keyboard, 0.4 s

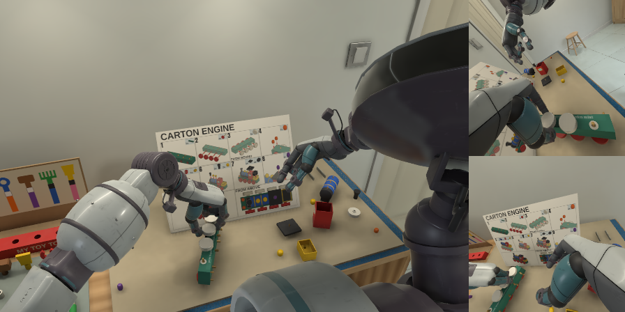R 151 616 791, -61 69 -39, -17 36 92, 34, tips 21 20 153, 21 95 155, 9 54 92. L -57 727 724, 1 100 2, -91 2 -42, 19, tips 22 -30 153, 23 -83 155, 9 -56 79. Base. Camera 822, 1 56 83, 100 -2 0

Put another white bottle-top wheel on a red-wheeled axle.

L> f3 x14 thumb 0 7 1 index -1 -4 1
